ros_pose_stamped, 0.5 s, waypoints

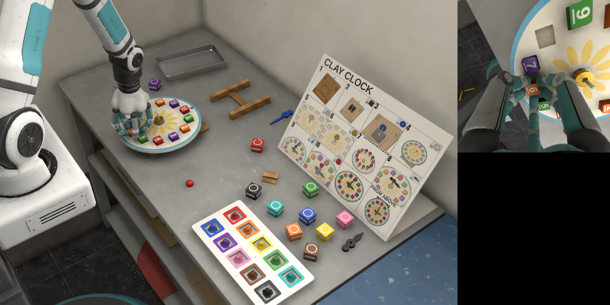R 404 255 841, -6 6 -100, 31 -95 -7, 27, tips 0 -22 146, 20 -6 146, 13 17 146, -12 17 146, -22 -8 146. Base. Camera -1 -877 1838, 39 61 -69, 82 -57 -3
pose: {position: {x: 0.4042, y: 0.2547, z: 0.8413}, orientation: {x: -0.986, y: -0.158, z: 0.028, w: 0.032}}
gripper: {position: 0.0269}
thumb: {thumb_x: 0.0000, thumb_y: -0.0219, thumb_z: 0.1462}
index: {index_x: 0.0200, index_y: -0.0062, index_z: 0.1456}
middle: {middle_x: 0.0128, middle_y: 0.0169, middle_z: 0.1460}
ring: {ring_x: -0.0123, ring_y: 0.0173, ring_z: 0.1460}
little: {little_x: -0.0221, little_y: -0.0077, little_z: 0.1464}
base: {forward: 0.0000, left: 0.0000, turn_left: 0.000}

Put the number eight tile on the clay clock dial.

pose: {position: {x: 0.4195, y: 0.2480, z: 0.8752}, orientation: {x: -0.988, y: -0.154, z: 0.016, w: 0.022}}
gripper: {position: 0.0313}
thumb: {thumb_x: 0.0000, thumb_y: -0.0233, thumb_z: 0.1462}
index: {index_x: 0.0223, index_y: -0.0074, index_z: 0.1466}
middle: {middle_x: 0.0141, middle_y: 0.0193, middle_z: 0.1460}
ring: {ring_x: -0.0135, ring_y: 0.0185, ring_z: 0.1460}
little: {little_x: -0.0222, little_y: -0.0080, little_z: 0.1464}
base: {forward: -0.0001, left: -0.0002, turn_left: 0.000}
